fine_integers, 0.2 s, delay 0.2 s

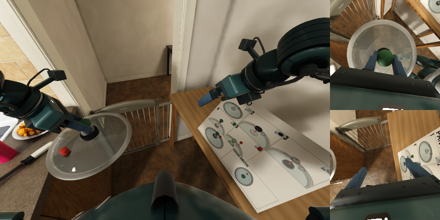R 411 -168 1210, 52 22 -82, 37 -93 -1, 110. L 348 256 1153, 33 -27 -91, -65 -76 0, 40. Base. Head 0 42. Camera 113 1 1429, 74 0 -67, 0 -100 0
41100,-16837,120964,-28401,-5384,-8802,10956,34819,25644,115319,27519,-10081,6161,3979,0,0,0,-14,7343

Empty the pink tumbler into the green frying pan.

41080,-16927,120964,-28381,-5378,-8819,10956,34801,25574,115534,27519,-10083,6172,2991,-9204,-4236,1975,-13,7339
